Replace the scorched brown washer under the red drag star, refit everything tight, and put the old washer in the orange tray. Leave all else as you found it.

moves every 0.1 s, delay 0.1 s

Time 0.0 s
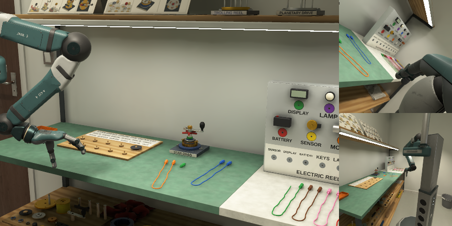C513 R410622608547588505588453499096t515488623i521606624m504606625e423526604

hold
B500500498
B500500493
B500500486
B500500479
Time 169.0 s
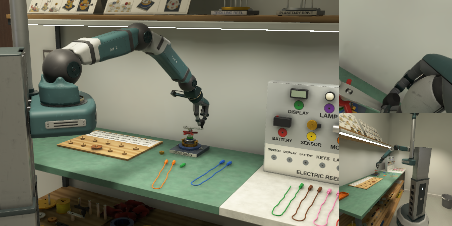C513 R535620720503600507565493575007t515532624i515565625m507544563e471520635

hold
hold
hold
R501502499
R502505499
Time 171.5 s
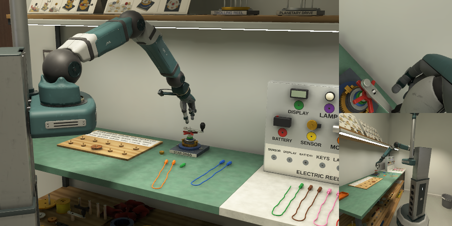C513 R520616719513599499544495590024t515520624i515575625m506543574e465509636

R466517499496486493500
R463523498496486493500
R460532498497486494500
R458539499498486494500
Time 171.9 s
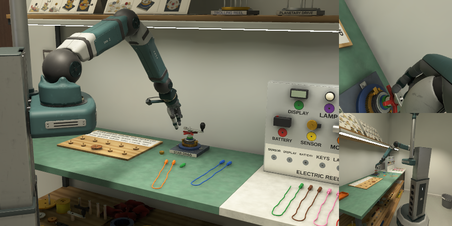C513 R506624718524597497524497597024t515520624i515575625m506543574e459508639

R465541499499490496500
R475539499499494498500
R484531499500496499500
R491521500
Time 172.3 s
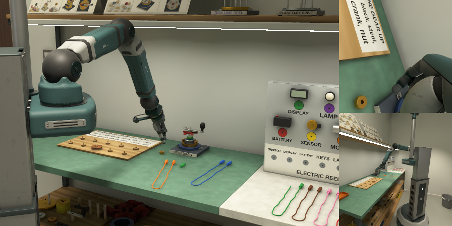C513 R491641717531595499508498600024t515520624i515575625m506543574e455517645

R496510500
R499503500
hold
hold
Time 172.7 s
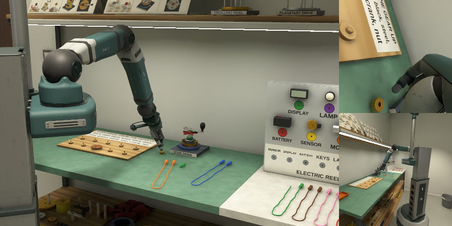C513 R489647717531595500506498600024t515520624i515575625m506543574e455522646

R499506500t500503500i500496500
R500512499
R500515499t500501500i500501500
R500513499t500505500i500497500m500500499
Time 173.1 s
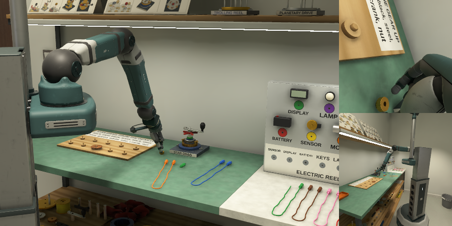C513 R489650717531595500506498600021t515522624i515572625m506543574e455524646

R500508500t500503500m500500501
Rt500504500
Rt501503500i500496500m500500501
Rt501503500
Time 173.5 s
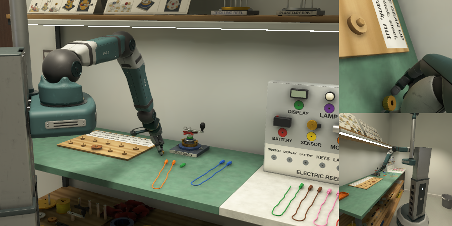C513 R489653717531595500506498600016t515525624i515570625m506543575e455527647

Rt500503500i499496500
Rt500503500i499496500
Rt500504500i500496500
Ri500496500
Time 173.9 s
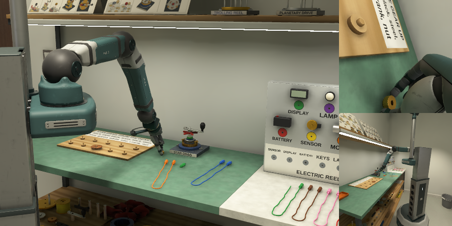C513 R489653717531595500506498600011t515528624i515565625m506543575e455527647

Rt500498500i500496500
Rt500499500i500499500
Rt501504499i501497499m500500499
Rt501509498i501494498m500500497
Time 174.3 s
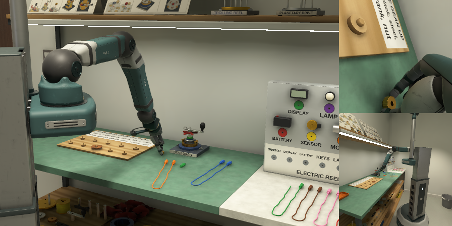C513 R489653717531595500506498600010t514528624i515563625m506543575e455527647

hold
R500499500i501494498m500500497
R500493500m500500497
R501484500t501505499m500500497
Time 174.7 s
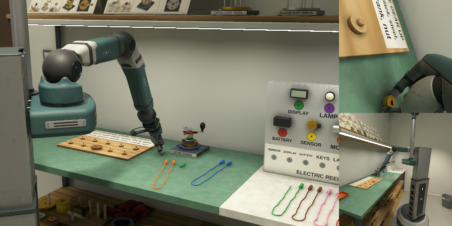C513 R489653717531595500506498600007t515530624i516562625m506543571e455527647

R503475500t500502500i500497500m500500497
R507468502500501500500i500498500m500500497
R515460505500502500500
R525454508499503500500t500504499i500496499
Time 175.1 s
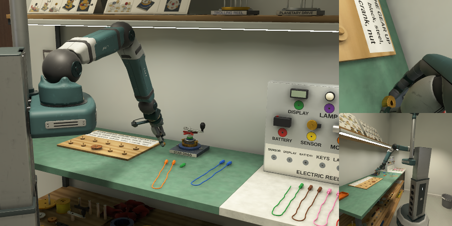C513 R491641718531595500507498600008t515529624i516562625m506544568e455519645

R535456511499504500500
R543461514500505500500
R547475515500506500500
R546488515500505500500m500500501
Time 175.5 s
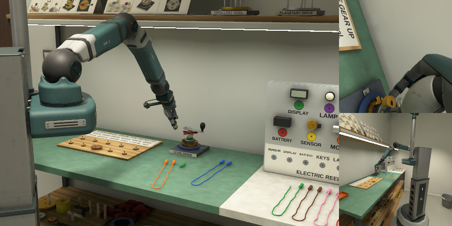C513 R508623723531595497514498599008t515530624i515562625m506543567e458511641

R536497511500504500500
R524500507t500505499i501495499m500501500
R513500503501501499500
Rt500504499i501496499
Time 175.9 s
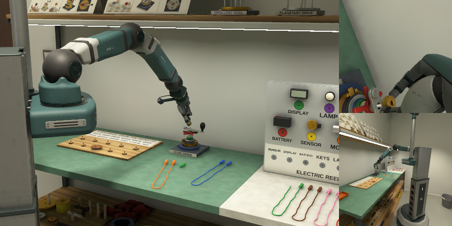C513 R521622728531595495519499598008t515530624i515562625m506544567e464520640

hold
Rm500500501
R500501500
R500503500
R500506500
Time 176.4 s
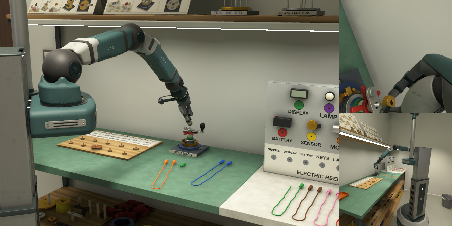C513 R522622728531595496519498598008t515530624i516562625m506544567e464520640

R500505500
R500503500
R500502500
R500502500
